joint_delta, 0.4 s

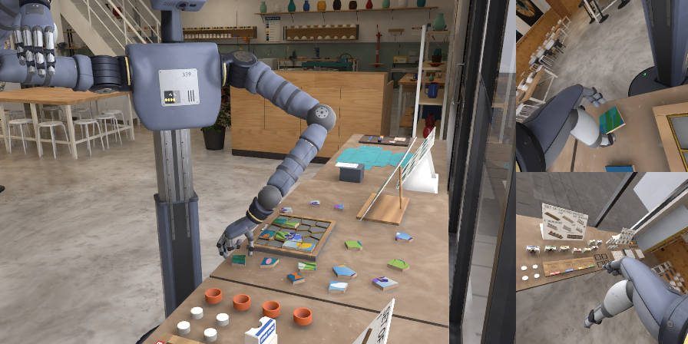R joints 109 69 -67 108 -94 98 -142, 479 -340 639, 0 0 -100, 100 0 0, 96, tips 15 -12 123, 21 106 124, 4 106 125, -13 107 122, -28 104 102. L joints 57 39 -116 93 -75 28 102, 318 116 35, -1 0 -100, 35 94 0, 63, tips 15 -7 124, 24 -86 125, 7 -86 126, -10 -40 66, -22 -39 59. Torso joints 912. Camera 1532 -257 696, -90 33 -29, 35 94 -1

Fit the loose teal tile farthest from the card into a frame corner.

L476492516465522505459499t500500500i500501500m500500500r500500500l500500500
